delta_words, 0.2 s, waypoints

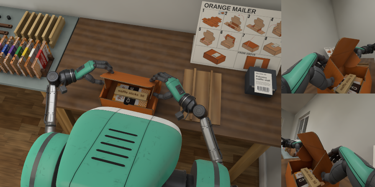R 53 997 639, -74 57 37, -18 -69 71, 46, tips 16 16 124, 21 77 125, 4 77 125, -13 78 122, -27 80 109. L -148 999 693, 82 57 -3, -50 69 -53, 39, tips 15 -21 124, 21 -76 126, 4 -74 125, -13 -69 122, -27 -71 109. Base. Camera 1890, 0 85 52, 100 1 0

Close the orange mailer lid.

R right 1 down 7 near 6 tipaway 3 ccw 2 tipright 8 open 2t500499500i500501500m500501500r500501500l500501500 L left 3 down 8 near 5 tipaway 6 cw 3 tipleft 5 open 1t500501500i500499500m500499500r500499500l500498500 B500500500
